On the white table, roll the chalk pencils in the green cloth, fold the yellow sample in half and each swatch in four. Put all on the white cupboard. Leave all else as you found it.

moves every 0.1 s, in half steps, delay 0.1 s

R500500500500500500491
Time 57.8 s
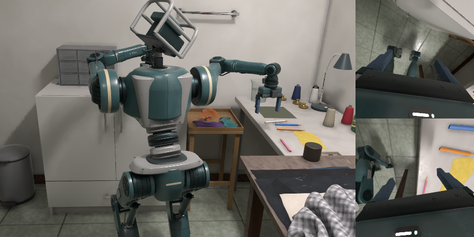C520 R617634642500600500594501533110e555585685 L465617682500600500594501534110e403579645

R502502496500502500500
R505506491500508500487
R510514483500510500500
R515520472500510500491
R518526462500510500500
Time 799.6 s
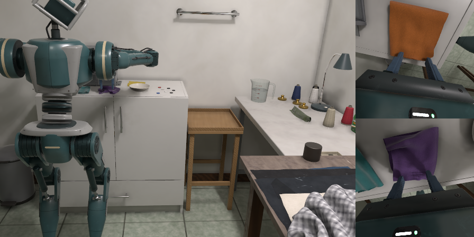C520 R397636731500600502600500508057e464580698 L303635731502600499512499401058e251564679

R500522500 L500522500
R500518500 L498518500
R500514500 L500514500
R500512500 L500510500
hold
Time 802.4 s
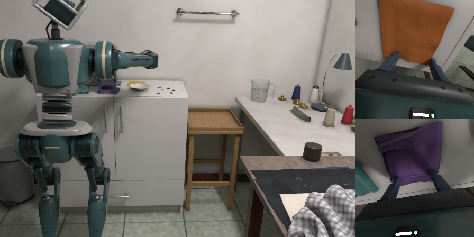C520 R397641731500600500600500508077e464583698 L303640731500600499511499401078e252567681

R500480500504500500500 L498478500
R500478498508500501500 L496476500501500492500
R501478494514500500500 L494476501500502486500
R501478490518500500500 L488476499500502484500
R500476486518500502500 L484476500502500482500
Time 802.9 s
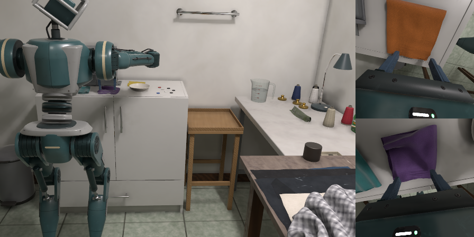C520 R397636730500600509600499508077e466581697 L302634731509600499510498401078e249566677

R502478484516500502500 L484476500502500482500
R500480484516500500500 L484480498500502484500
R501484488516500500500 L488484499500502484500
R501488494514500502500e513490490 L492490501500500484500
R502494498510500501500 L498496500501500490500
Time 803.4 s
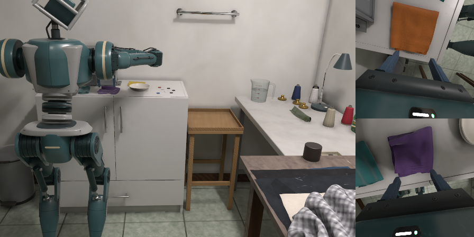C520 R397630726499597525600499508077e470579694 L298629731525597500509498400078e243567670

L500498500
hold
hold
R497504504498500500493 L500498500504514502500
R493506511 L500496498506528503497
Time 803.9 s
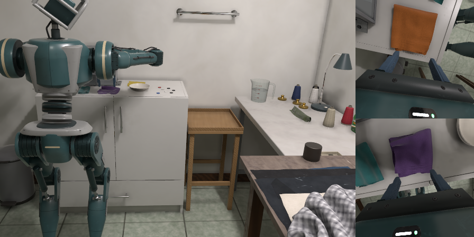C520 R397630726499596528600499508077e471578693 L298628731528596500508498400078e242568669

R488508520500500500493 L500492496507532505500
R487510526500500500493 L499488494507532505500
R485512530500500500493 L499484494509534505500
R486514534500500500493 L499480492508534503500
R486514534500500500493 L499478492506532503500e500484496
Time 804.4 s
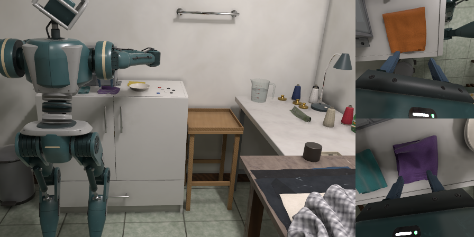C520 R394633732499596527600499508057e467580696 L298625730524597499476505403075e242567669

R489514529502500500493 L499480490507532505497
R495516527502500500493 L501478492507532505500
R499520524500500502493 L501478492506532503500
R498518520500500502493 L501480492506534503500
R498514520500500500494 L499482492507534505500
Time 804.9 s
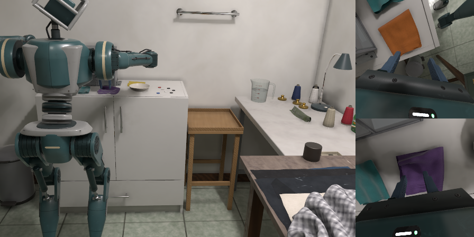C520 R392638740498596527600499508039e463582698 L298619727520598499447510415072e242564668

R498510520 L499484492509532505500
R498504520 L501488494508532503497
R498502520e495492505 L501490494504534502500
R499500522 L501492494502534502500
R499500522 L502492496504534502500
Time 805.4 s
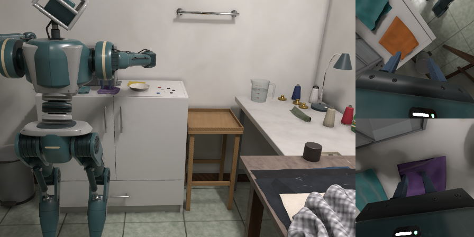C520 R392640746499596527600499508036e461582700 L298615725517599499423512437069e242563668

R499500522 L501492494504534502500
R498500520 L501494494502534502500
R498500518 L501494494502536502500
R498500516 L502492496502536502500
R498500514 L503492494502534502497
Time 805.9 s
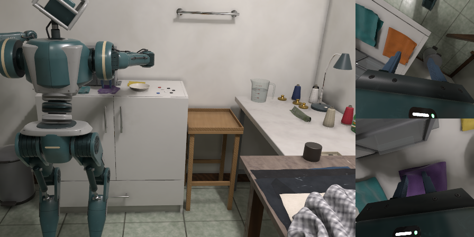C520 R392640751499596527600499508036e458582701 L298613724514599497406512467069e242563668

R500502514 L503494494504534502500
R499502512 L501494494504534502500
R499504508 L502494496502534502500
R499506506 L503494496502536502500e502492502
R500508504 L503494496502536502500
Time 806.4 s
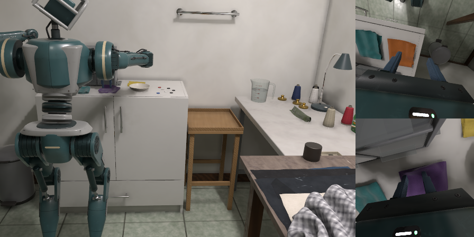C520 R391640754499596527600499508036e457583702 L299612722511599495401511500066e243563669

R500506502 L503494496504534502500
R500504502 L505496493504534502500
L503496494502534502500
R500496500 L503494496502536502500
R500490498500500500503 L504494498502536502497
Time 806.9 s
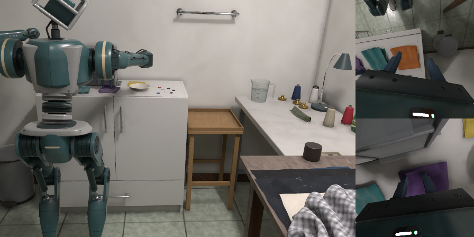C520 R391641755499596527600499508036e456583702 L300610721508600495406509533066e243562670

R502482496 L503496496502534502500
R501478494 L503496496504534502500
R501478492 L503496496504534502500
R501478490500500500504 L503496496502534502500
R503480488 L502496498502536502500
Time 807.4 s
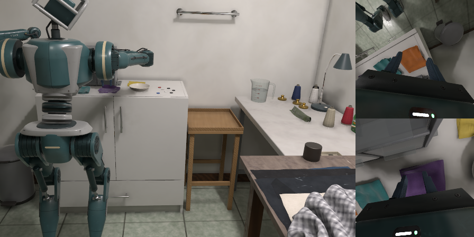C520 R392636753499596528600499508043e457581702 L301609719505600496422507562063e244562671

R504482483500500500504 L502496498502536502500e502490500
R505482477 L504496498504534502500
R509482473500500500503 L504496498504534502500
R510484469 L502498498502534502500
R512484466500500500503e521488487 L502498498502534502497
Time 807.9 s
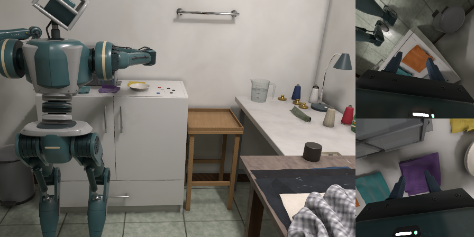C520 R393631747499596528600499508050e461579700 L301608719502600497447503585063e244561671

R512484466e521484487 L502498500502536502500
R512486466498500500503 L502498500502536502500
R510490469 L502500500502534502500
R509490475500500500504 L502500500504534502500
R506494481 L500500500504536500500
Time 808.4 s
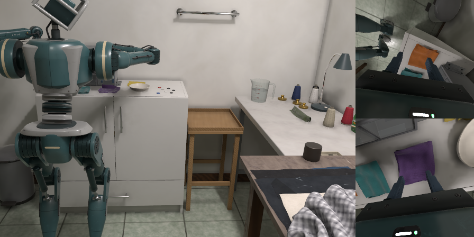C520 R396627738498596527600499508060e466577697 L302607719500600499478501598060e245561672

R505496489 L500498500502532500500
R502498496 L500500500500520502500
hold
L500500500500500500500
R500500500
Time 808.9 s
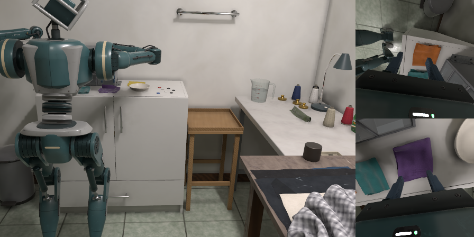C520 R397626736498596528600499508060e468576695 L302607719499600501498499600060e245562672

R500500500500502500500
R500500500498514498500
R498500500498528498503
R492500503498532500500
R490500503498534500504
R486502504498534500500
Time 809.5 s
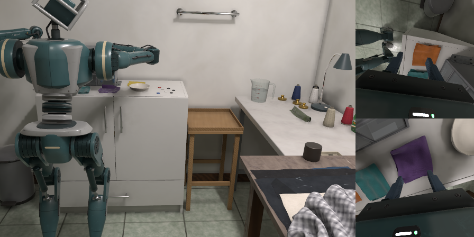C520 R396626737503596526600499491063e465577698 L302607719500600501497499600060e245562671

R485502506498534500500
R483502506498532500500
R483502506498532500504
R483502506498534500500
R481500506498534500500
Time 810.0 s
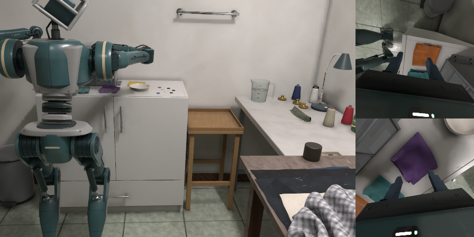C520 R392627738511597522592499460069e457577703 L302607719500600501497499600060e245561671

R483500506498532498500
R484502504498532498503e469492514
R485504506502530498500e471494511
R485502508505528495500
R485502508505528495500
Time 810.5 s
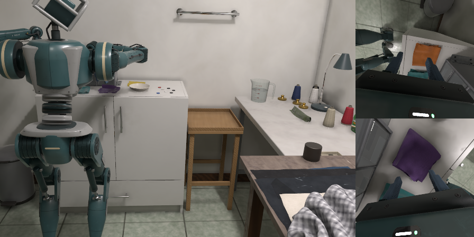C520 R387627740518597516575497434072e448577707 L302607719500600501497499600060e245562671

R485504508505528495503e471492510
R485504508505528495500e467488510
R485504508505528495500e465484510
R485506506505528495500e467486508
R485506508505528495500e465490508
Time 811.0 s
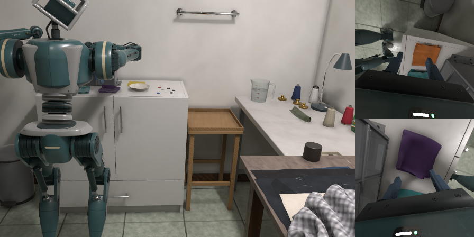C520 R383628742527595515554497416075e439575709 L302607719500600501497499600060e245562671

R487506508505528495500e467496508
R487506506505528493504e466500506
R488504503505526493500e468490504 Le500502500
R492502503505526495500e470482504
R496502502505528495500e474490503
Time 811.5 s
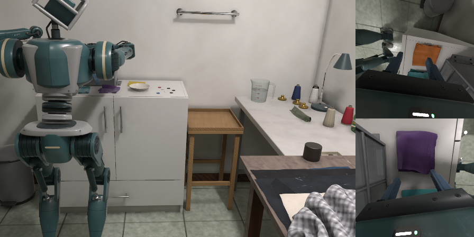C520 R379630744536593511530500405079e429573711 L302607719500600501497499600060e245561671

R498500500505526495500
R498502500504516498500
hold
hold
hold
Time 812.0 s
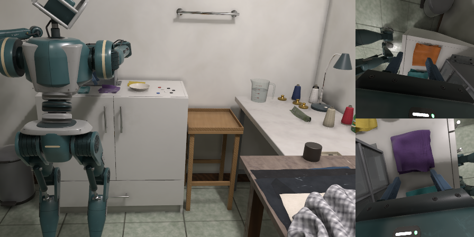C520 R379630744540591507512503401079e425572712 L302607719500600501497499600060e245561671

R504500503497500510500
R507500507496502519496
R513502510496502521500
R520504514494502521497
R524504515495502523500
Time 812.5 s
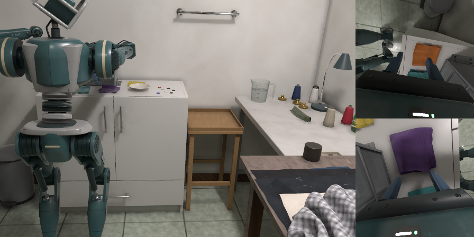C520 R381630746528596505511502401072e431573711 L302607719500600501497499600060e244561671

R522502516497502523500
R518502512496502521500
R513504509496502521500
R509508507496502517500
R506514503497502510497
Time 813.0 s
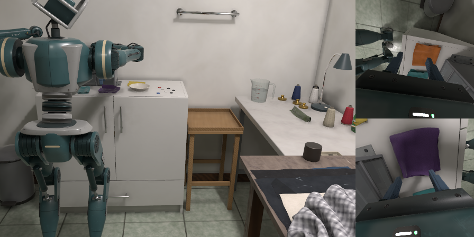C520 R386631749509600501509500400072e443576708 L302607719500600501497499600060e244561671

R502522502499500506500
R502528502501500506500
R502528502501500508500
R500526500499500508500
R500522500
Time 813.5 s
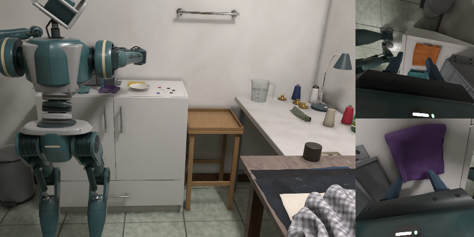C520 R387638750501600500508500400069e447580707 L302607719500600501497499600060e244561671

R500520500
R500514500
R500510500
Re502492500
hold
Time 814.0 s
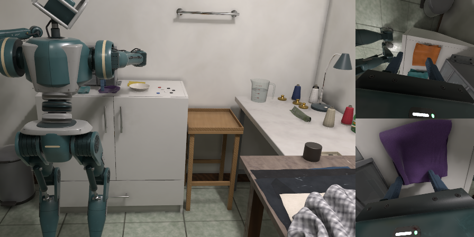C520 R387642750500600500508500400069e447583706 L302607719500600501497499600060e245561671

hold
hold
R500502500
R500504500498500500504
R500504498
R500504496500500500504
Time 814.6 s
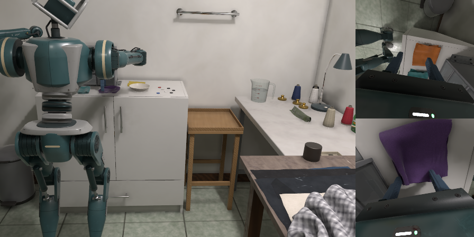C520 R387642750500600499508499400072e447582706 L302607719500600501497499600060e245561671

R502504496
R502504496500500500505
R501504494
R499504494498500500504
R499504494
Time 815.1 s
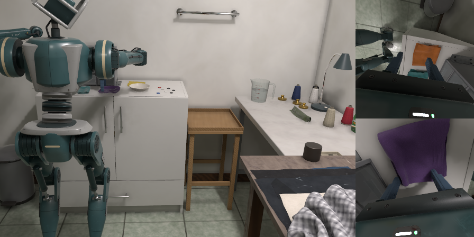C520 R387642748500600499508499400084e448582706 L302607719500600501497499600060e244561671

R499504494500498500504
R501504494
R501504494500500500504
hold
R499504494500500498504
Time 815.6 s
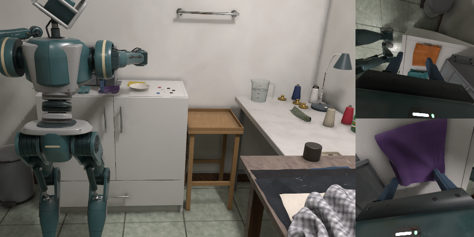C520 R387642747500600499508499400092e449582706 L302607719500600501497499600060e244561671

R499504494
R499502494500500500500
hold
hold
hold
R502496500
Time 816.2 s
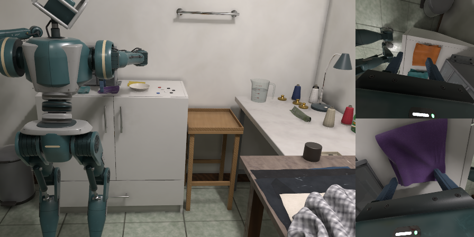C520 R387642746500600499508499400096e449582706 L302607719500600501497499600060e244561671

R502490500502500498500
R500482500
R498476498502500496500
R496476497503498490500
R493476493504496483497
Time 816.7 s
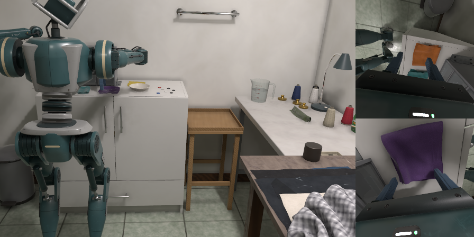C520 R387638746503600500508500400096e449580706 L302607719500600501497499600060e244561671

R487474490504494481500
R480474488504496481500
R476474487504496481500
R478478486504496479497
R483484490504496479500
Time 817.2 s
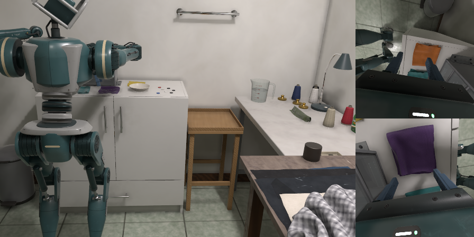C520 R382631743520598504513502401090e440575709 L302607719500600501497499600060e245561671

R489488493504496483500
R496494497503496490500
R500498498
hold
hold
R498498498496486502500
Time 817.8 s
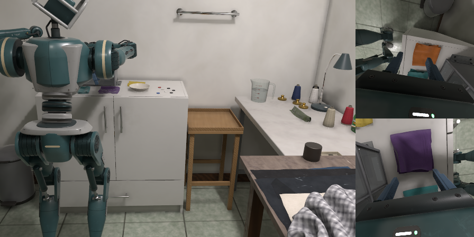C520 R380629742531595507516502401090e433572711 L302607719500600501497499600060e245561671

R498496496493472505497
R499494494491468505500
R499490492491466505497
R497486490491466505500e516486496
R497484488491466505500
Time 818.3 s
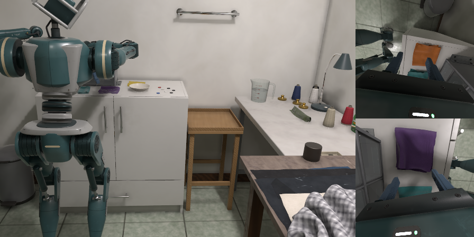C520 R380627740525596507538497408085e436572710 L302607719500600501497499600060e244561671

R496482486491468505500
R496482484491468505497
R496482484493468505500
R496484484493466505500
R498486486491466505500
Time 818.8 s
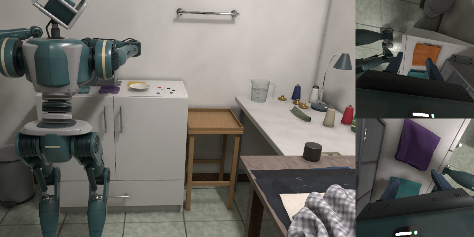C520 R379622736518598507565493425082e440569709 L302607719500600501497499600060e245561671

R498488486491468505497
R497492488492466503500
R497494488496464500500
R497492490496464500500
R497492490496464500497
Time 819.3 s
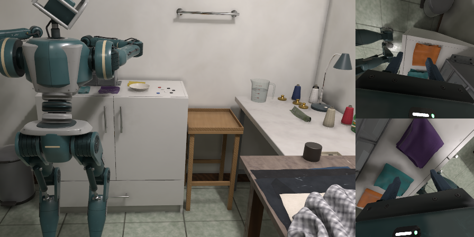C520 R378620733513599505587491451079e442569708 L302607719500600501497499600060e245561671

R497492488498464500500e506488497
R495492489498464500500
R495494489496466500500
R495494489496464502497
R495494489496464502500
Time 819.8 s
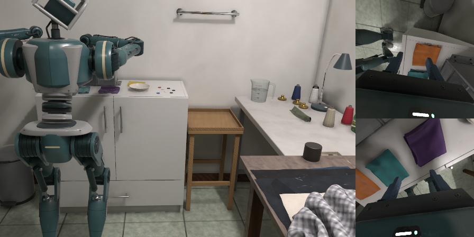C520 R377617730511599506598491483076e443568708 L302607719500600501497499600060e245561671

R495494489496464500500
R495494489498464500500
R495494489498464500497
R495494489496464500500
R495494489496464500500
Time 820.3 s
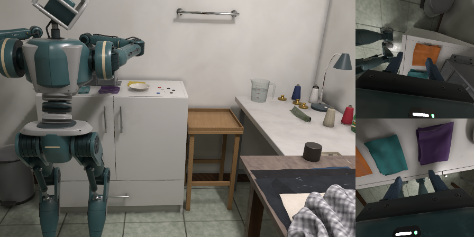C520 R375616727507600507598492519070e444568708 L302607719500600501497499600060e245561671

R495496489496466500500
R495496489496466500497
R493496489496464500500
R493496491498464502500e500496500
R495496491498464502500e500496500
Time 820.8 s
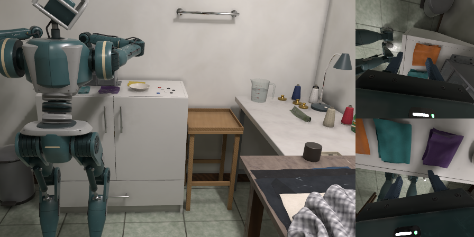C520 R374614724505600505586493551067e444568708 L302607719500600501497499600060e245561671

R497496490496464500500e500498500
R497498492496464500500
R495496495498464500496
R497496492498464500500
R497498492496464500497
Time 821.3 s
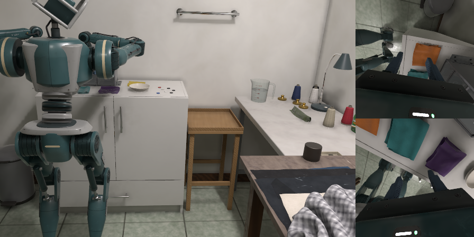C520 R372613721502600504563496577065e444568708 L302607719500600501497499600060e244561671

R498498496496464500500
R498498496496464500500
R498500496496464502500
R498500498498468502500
R500500500498480500500
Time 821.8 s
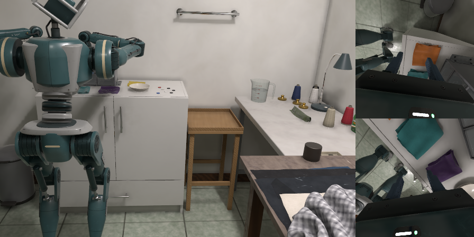C520 R371613720500600501533499594062e444569708 L302607719500600501497499600060e244561671

hold
hold
hold
B500498499
B501496496
B502493494
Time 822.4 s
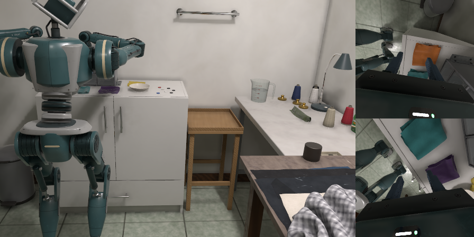C520 R372613720500600500525500597062e445569708 L302607719500600501497499600060e245561672

B503491491
B504488489
B504485486
B505482484
B505480481
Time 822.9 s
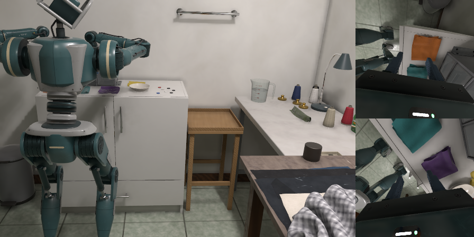C520 R381613722500600500528500596062e453569707 L311607723500600501501499600060e252561678

L500500500 B506478479
B507475477
B508473476
B508471474
B508469472
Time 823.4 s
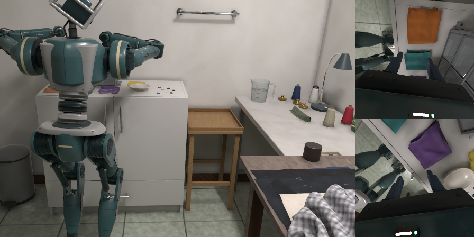C520 R402613724500600500536500593062e473569703 L333607731500600501509499600060e270561691

B508468470
B509466469
B509465467
B509464466
B510463465
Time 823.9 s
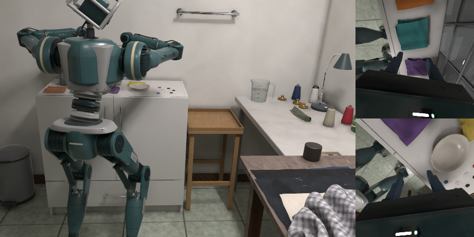C520 R432613724500600500547500588062e500569696 L364607740500600501521499598060e298561707

B510461465
B510461465
B510460464
B510460463
B510460463
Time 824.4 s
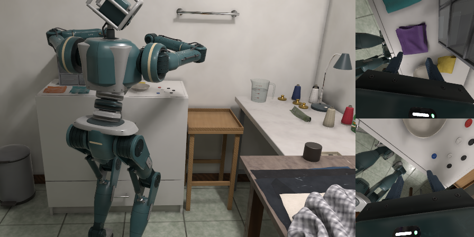C520 R467613720500600500558500581062e531569683 L402607745500600501534499594060e331561722

B510461464
B510461464
B510462465
B510462465
B510463466
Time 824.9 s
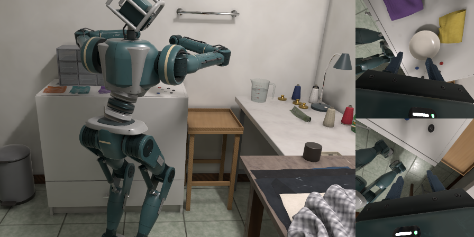C520 R502613711500600500569500572062e560569665 L441607744500600501547499588060e368561731

B510465467
B509466469
B508467470
B508469471
B508471473
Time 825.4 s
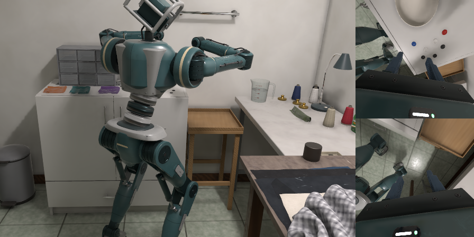C520 R532613699500600500577500563062e583569646 L475607740500600501557499582060e401561736

B508473475
B507475477
B506477479
B505479481
B505482483
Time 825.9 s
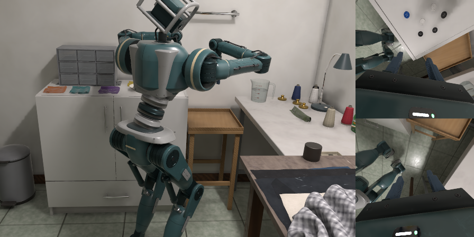C520 R554613688500600500583500556062e600569630 L501607733500600501565499576060e427561737

B505485486
B504487488
B503490491
B502493493
B501495496
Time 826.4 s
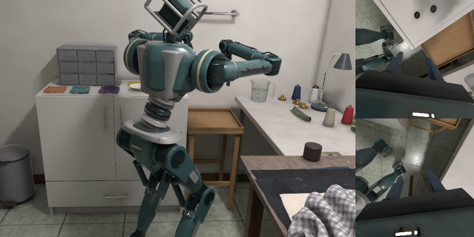C520 R565613680500600500586500551062e608569621 L515607729500600501569499573060e441561736

B501498498
B505499496
B513498490
B524497483
R504502500500500500500 B535495475
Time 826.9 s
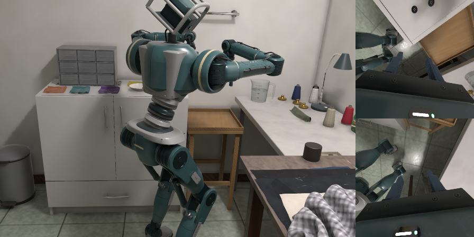C520 R569612680500600500587500549062e611569619 L520607729501600501570499571060e446561738

R502502502 B544494469
B551492463
B557491459
B562491456
B565490454
